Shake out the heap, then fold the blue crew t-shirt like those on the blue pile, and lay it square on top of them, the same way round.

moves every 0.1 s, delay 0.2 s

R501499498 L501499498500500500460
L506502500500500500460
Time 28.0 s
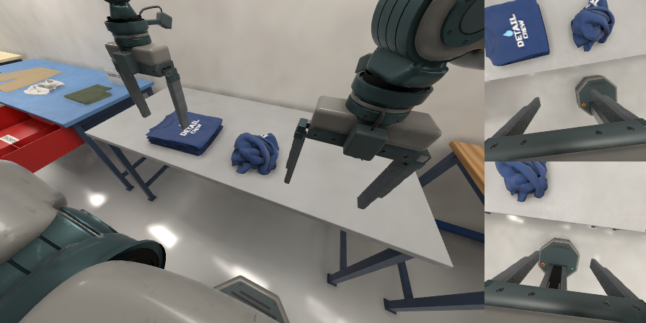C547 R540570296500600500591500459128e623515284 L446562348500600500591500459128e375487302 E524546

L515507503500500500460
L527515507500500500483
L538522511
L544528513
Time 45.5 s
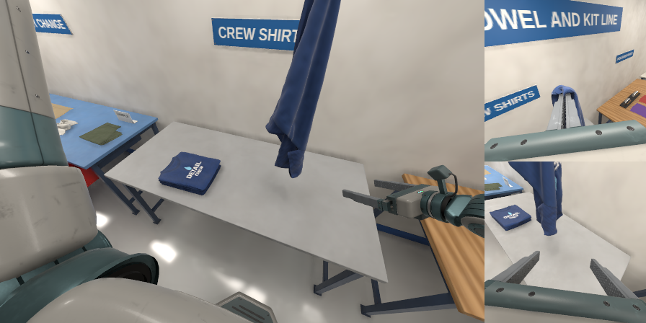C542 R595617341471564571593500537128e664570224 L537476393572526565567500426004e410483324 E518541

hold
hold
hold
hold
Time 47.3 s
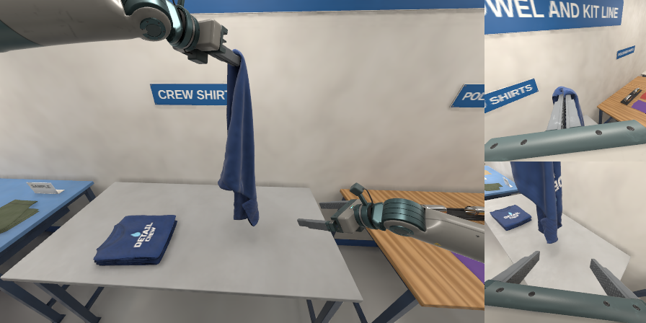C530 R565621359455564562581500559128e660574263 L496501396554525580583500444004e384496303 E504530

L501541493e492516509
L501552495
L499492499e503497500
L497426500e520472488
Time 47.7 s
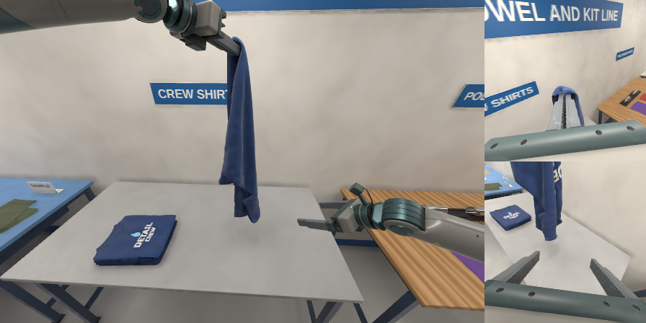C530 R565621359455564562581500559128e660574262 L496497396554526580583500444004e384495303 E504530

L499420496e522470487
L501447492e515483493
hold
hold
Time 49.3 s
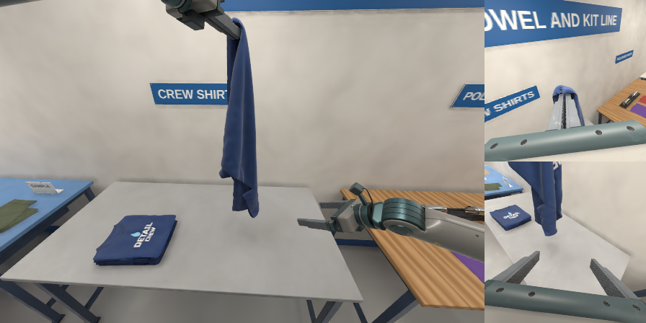C531 R565621359455564562581500559128e660574262 L496480395554526580583500444004e390487298 E504530

hold
hold
hold
hold
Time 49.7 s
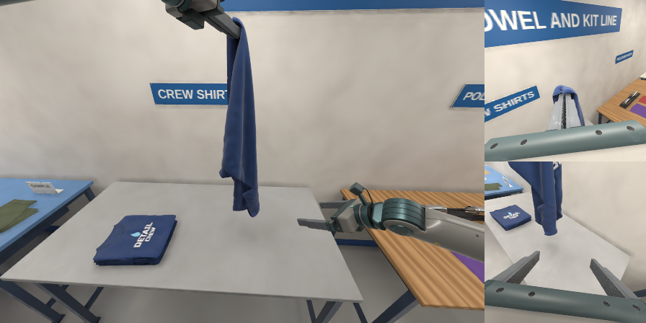C531 R565621359455564562581500559128e660574262 L496479395554526580583500444004e390487298 E504530

hold
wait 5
R491506502502501501477
R481514505504501503500
R467525510507501505500
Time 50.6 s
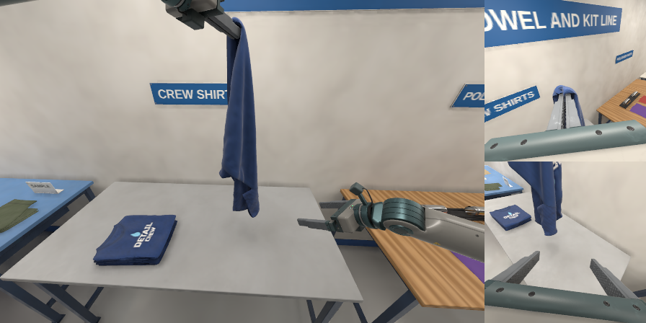C531 R565621359455564562581500558123e660574262 L496479395554526580583500444004e390487298 E504530

R457531514509502506500
R449533518510502507500
R444531520511503507500
R441527522511503507500e457572526
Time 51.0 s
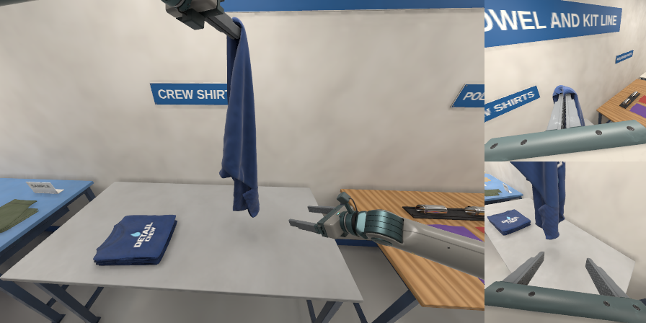C531 R553630364453556568582500557105e655587269 L496479395554526580583500444004e390487298 E504530

R440523522510504506500e448581520
R442519523509504505500e436595508
R444515523508504505500e421607493
R453512521507504504500e416602483
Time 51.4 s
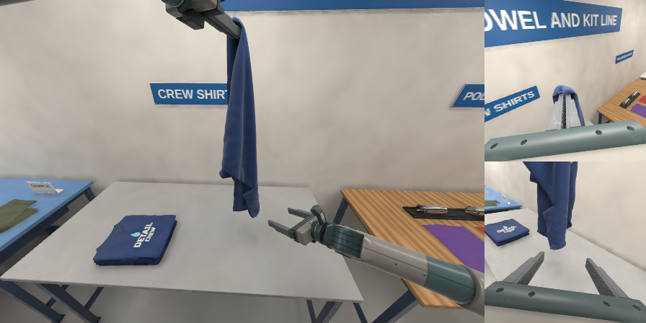C531 R535638371451545575584500555105e640611276 L496480395554526580583500444004e390487298 E504530

R463509517506504503500e420585479
R477506511504503502500e440557483
R488503505e464532489
hold
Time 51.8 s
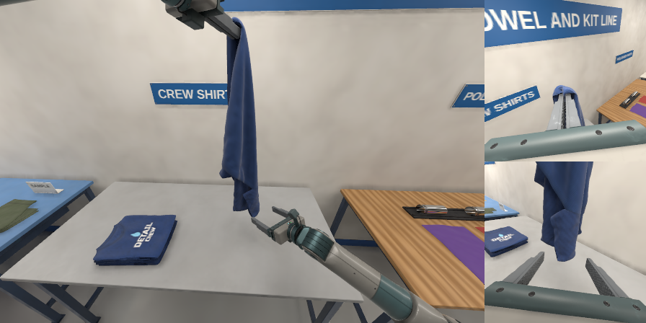C531 R521642377452538579585500552105e616639271 L496480395554526580583500444004e390487298 E504530

hold
hold
hold
hold
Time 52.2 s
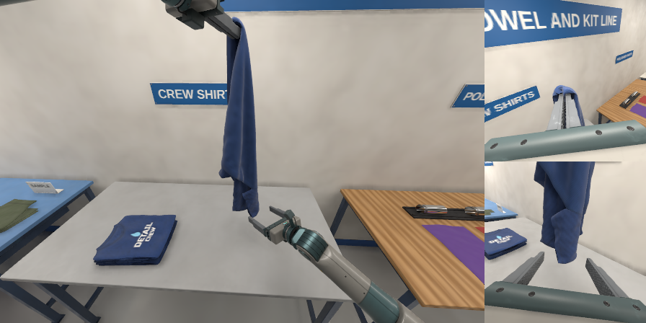C531 R520642378452537580586500552105e612642269 L496479395554526580583500444004e390487298 E504530

hold
hold
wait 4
R497501503500500500485
R494504509
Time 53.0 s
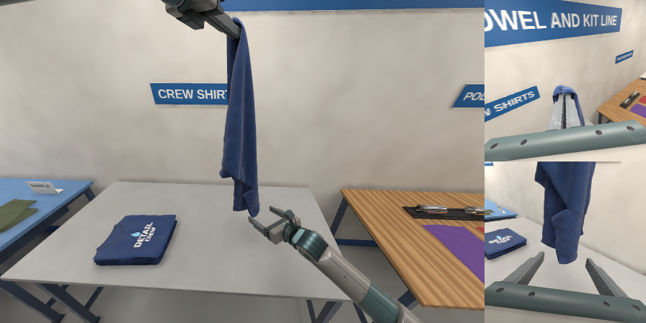C531 R520642378452537580586500551105e612642269 L496479395554526580583500444004e390487298 E504530

R490508516
R487511522 L500499498
R485512526
R484512527e475503518
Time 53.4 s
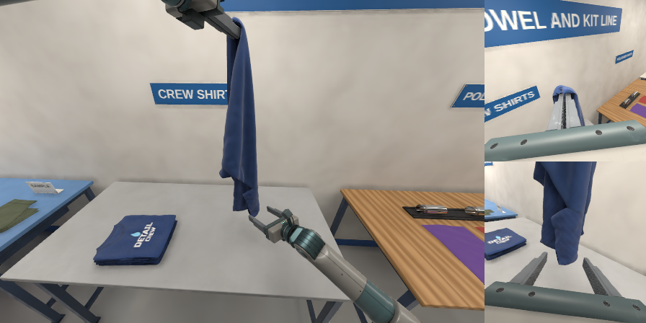C531 R518644381452538579586500551090e609643272 L496479395554526580583500444004e390487298 E504530

R484513527e475503517
R484512525e475502517
R486510522e480500516
R489508516e485499513
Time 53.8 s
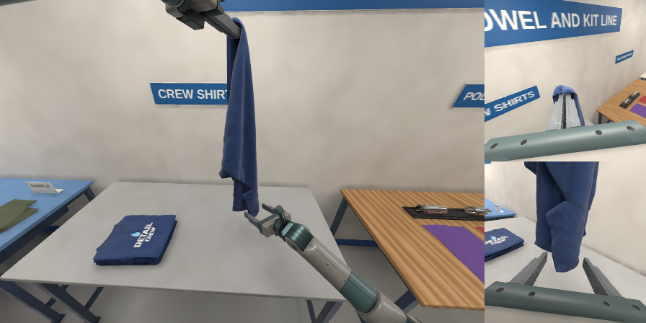C531 R513648390452538579586500552090e602644277 L496480395554526580583500444004e390487297 E504530

R494505509e490499509
Re495499505
hold
hold
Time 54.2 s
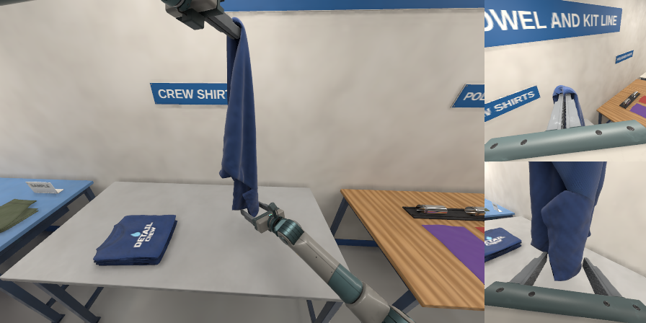C531 R510651396452538579586500552090e598644280 L496480395554526580583500444004e391487297 E504530

R500499499
hold
R500499499500500500460
R500499499500500500460
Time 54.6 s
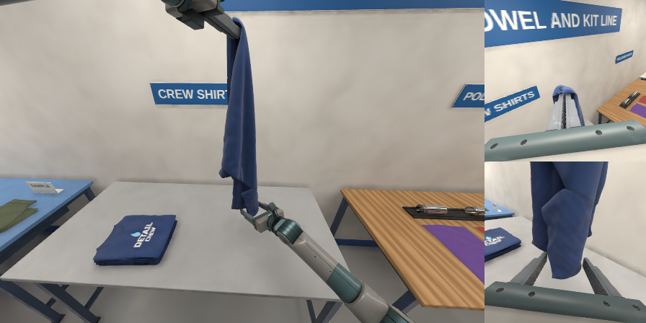C531 R510651396452538580586500551090e598644280 L496479395554526580583500444004e390487298 E504530

R501499499500500500490
R501498499500500500490
R501498499500500500490
R500499499500500500490
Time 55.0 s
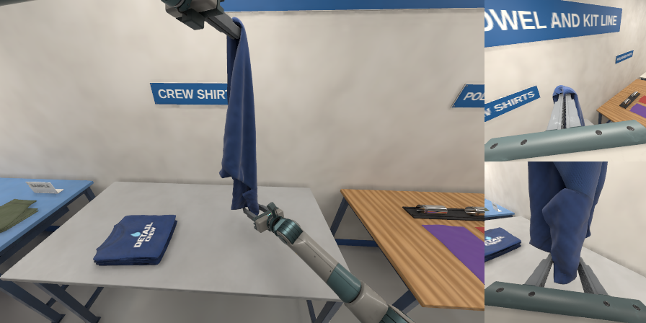C531 R510651396452538579586500551047e598644280 L496480395554526580583500444004e390487298 E504530

R500499498500500500490
R500499498500500500490
R500499498500500500490
R500499499500500500490
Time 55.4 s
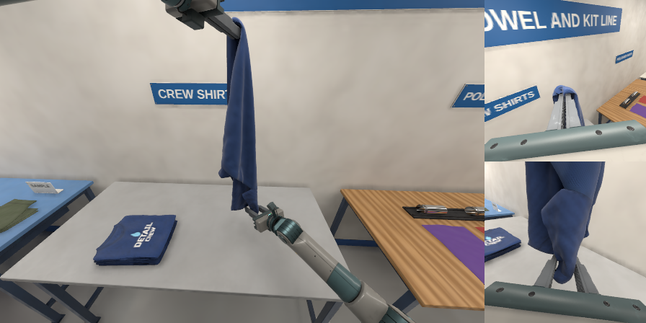C531 R510651396452538579586500551040e598644281 L496480395554526580583500444004e390487297 E504530

R500499499500500500490
R500499499500500500490
R500499499500500500490
R500499499500500501490
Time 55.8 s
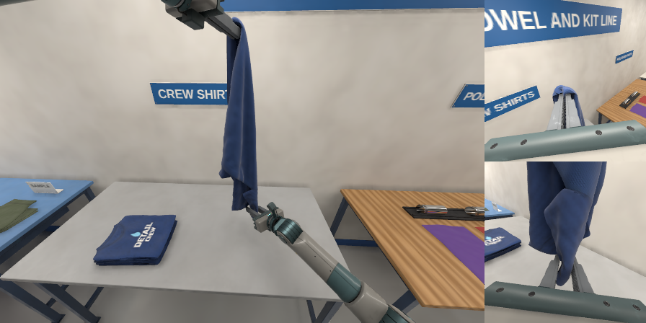C531 R510651396452538579586500551020e598644281 L496480395554526580583500444004e390487298 E504530

R500498499501500501492
R501498499501500500495
R501499498
hold
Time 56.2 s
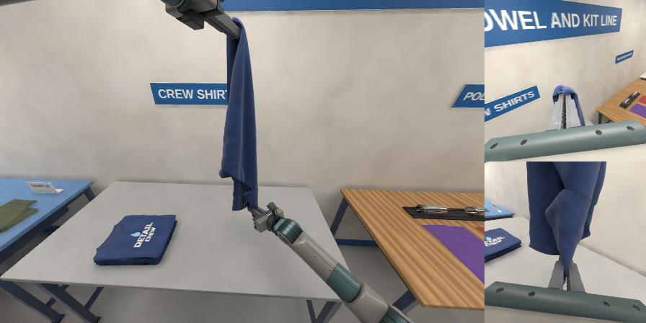C531 R510651396452537580586500551004e598644280 L496480395554526580583500444004e390487297 E504530

hold
R500499499
R500499499500500500490
hold
hold
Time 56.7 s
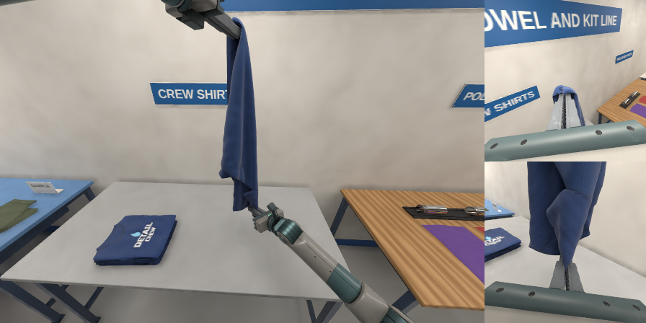C531 R510651396452537580586500551004e598644280 L496480395554526580583500444004e390487298 E504530

R509491499499501500500 L494503500499500501500
R518483499498501499500 L487507502498500501500
R531471500496501498500 L476514505497500502500
R539463500495501498500 L469519507496500503500
R544457500495501498500 L465523508495500504500
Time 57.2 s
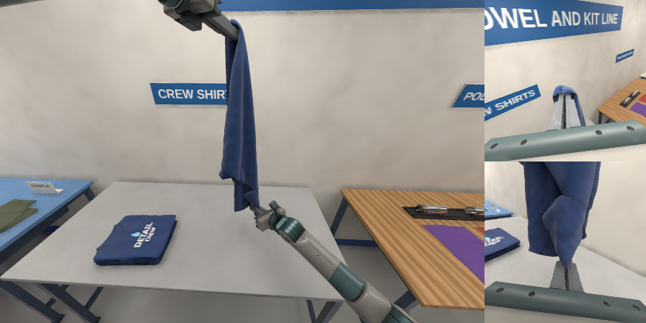C531 R514648396454539579586500551004e601641282 L493482396554528580583500444004e388488297 E504530

R545455500494501497500 L464524508494500504500
R545454500494501497500 L465524507493500504500e483519505
R544452499494501497500e540453516 L466525507493500504500
R544451499494501497500e541447515 L466526506494500505500
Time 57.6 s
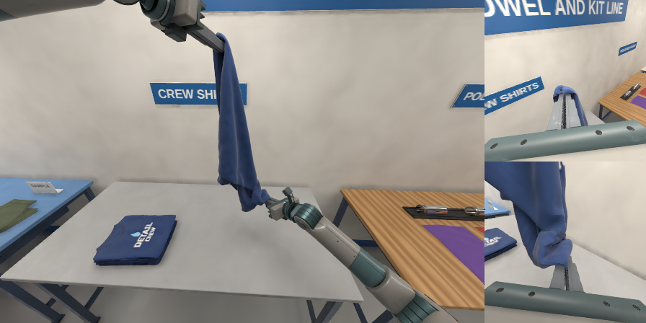C531 R528634397456545578587500549004e614630286 L481489399552535578583500444004e382493297 E504530

R543450498494501497500e538447514 L467526506494500505500
R542450498494501497500 L468527505494500504500
R540449497494501497500 L469527503494500504500
R539447497494502497500 L470528502494500504500
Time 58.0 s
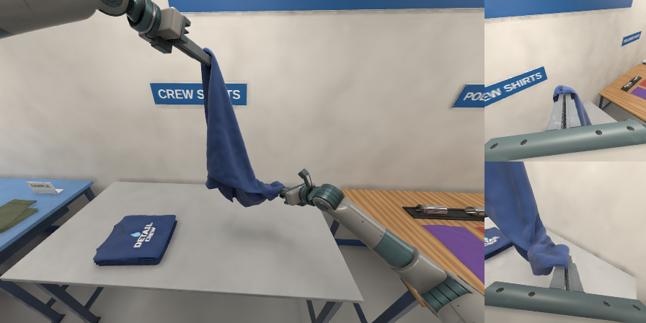C531 R542619397459552575588501548004e627614290 L471498402550543575583500444004e377499297 E504530

R537446496494502497500 L471528501494500504500
R536445496495501497500 L472528500494500504500
R535445496495501497500 L473529499494501504500
R534444496496501498500 L474529499494501505500
